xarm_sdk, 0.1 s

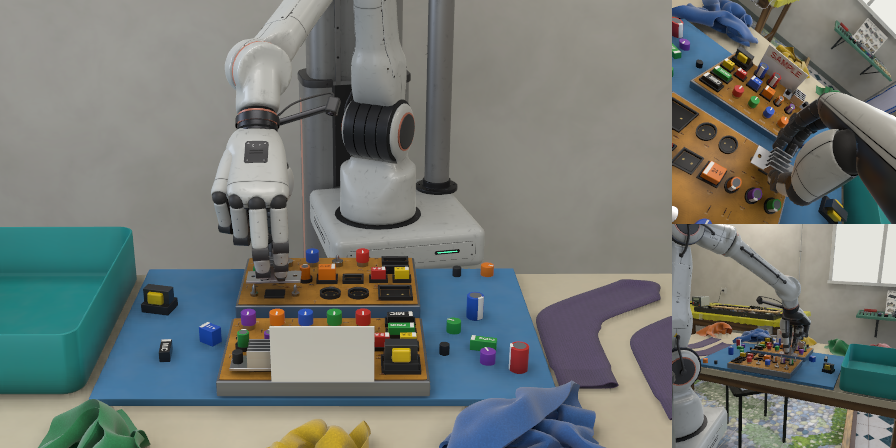R 516 -266 91, 0 1 -100, 98 -21 0, 29, tips 22 41 176, 34 91 178, 10 92 177, -15 60 80, -31 60 72. Base. Camera 1850 -421 684, -91 17 -37, 19 98 -1
arm.set_servo_cartesian([516.0, -265.9, 90.8, -179.8, -0.6, 78.1])
arm.set_gripper_position(178)
arm.move_thumb(21.6, 41.4, 175.9)
arm.move_index(33.7, 90.9, 177.9)
arm.move_middle(9.5, 91.5, 177.4)
arm.move_ring(-14.6, 60.1, 79.8)
arm.move_little(-31.3, 59.5, 72.3)
base.move(0.0, 0.0, 0.0)

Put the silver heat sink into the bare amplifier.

arm.set_servo_cartesian([517.2, -264.7, 88.2, -180.2, -0.1, 77.6])
arm.set_gripper_position(87)
arm.move_thumb(23.6, 60.3, 170.4)
arm.move_index(32.0, 80.0, 174.9)
arm.move_middle(8.9, 82.4, 174.0)
arm.move_ring(-14.9, 60.5, 79.4)
arm.move_little(-30.7, 59.5, 72.2)
base.move(-0.1, 0.2, 0.0)
